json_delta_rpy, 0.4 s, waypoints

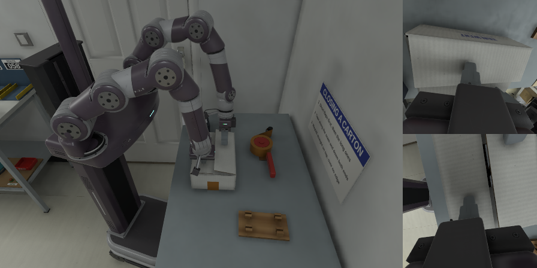R 372 48 121, -12 41 -90, 97 24 -1, 0. L 431 167 132, 7 -26 -96, 24 -93 27, 0. Base. Camera 609 -596 868, -26 70 -66, 95 32 -4

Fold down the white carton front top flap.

{"right": {"position": {"x": 0.6, "y": 0.5, "z": -3.6}, "rotation": {"roll": -0.1, "pitch": -0.3, "yaw": -0.1}}, "left": {"position": {"x": -3.9, "y": -0.5, "z": -12.2}, "rotation": {"roll": 0.0, "pitch": 0.4, "yaw": -0.1}}, "base": {"forward": 0.2, "left": 0.0, "turn_left": 0.0}}
